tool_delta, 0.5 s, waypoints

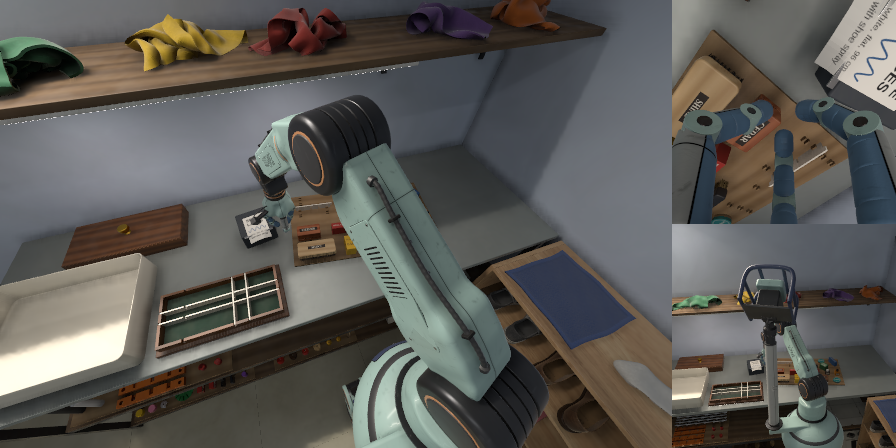R -176 647 491, -2 100 3, -42 -4 91, 23, tips 0 -20 146, 17 10 146, -17 10 146. Base. Head -19 53. Camera 765, 0 80 61, 100 0 0

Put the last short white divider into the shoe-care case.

R386625504497498530501t500500500i499499500m500500500
